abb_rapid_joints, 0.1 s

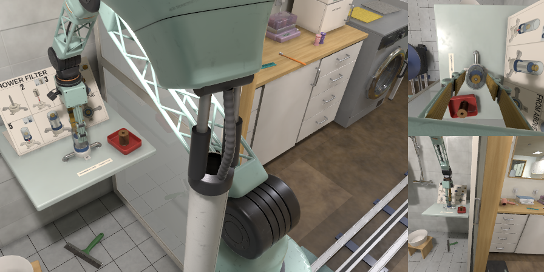R joints -1 56 86 0 38 99, 921 16 115, 0 0 -100, 99 -13 0, 68. Torso joints 225. Base. Camera -251 454 1116, 55 -53 -64, -65 -75 7
MoveAbsJ [-1.1,56.3,85.6,-0.1,38.1,98.5], vmax, fine, tool0;
g_MoveTo 67.9;
Set_torso [224.7];
Set_base [0.0,0.0,0.0];

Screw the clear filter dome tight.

MoveAbsJ [-1.1,56.3,85.6,-0.1,38.1,78.3], vmax, fine, tool0;
